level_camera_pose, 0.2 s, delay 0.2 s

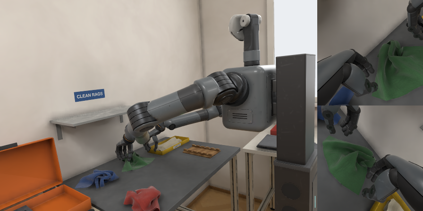R -80 442 1296, -1 100 0, -96 -1 29, 27, tips 17 25 124, 25 68 125, 6 68 125, -14 68 121. L -215 434 1165, -6 100 8, 66 10 -75, 24, tips 17 -26 124, 25 -67 125, 6 -67 125, -14 -68 121. Base. Camera 502, -1 13 99, 100 8 0
R480610574499600500404499529027t500500500i500500500m500500500r500500500 L446609541494600508566510425024t500500500i500500500m500500500r500500500 B500500500

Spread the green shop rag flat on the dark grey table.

R477614573500600500405500531027 L446612539498600503577503436024t500499500
